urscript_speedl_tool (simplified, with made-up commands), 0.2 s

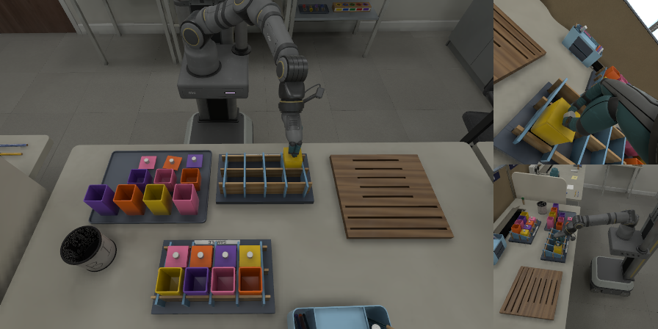R 127 583 430, 6 100 -3, -5 -3 -100, 2, tips 13 29 104, 14 50 105, 5 38 53. Base. Camera 694, -1 83 55, 100 1 0

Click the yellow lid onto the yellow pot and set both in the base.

speedl(in_tool([0.006, -0.006, 0.023, 0.01, -0.11, 0.00]), a=5)
rq_move(255)
set_thumb([0.005, 0.001, 0.000])
set_index([0.000, 0.000, 0.000])
set_middle([0.000, 0.000, 0.000])
set_base([0.000, 0.000, 0.00])
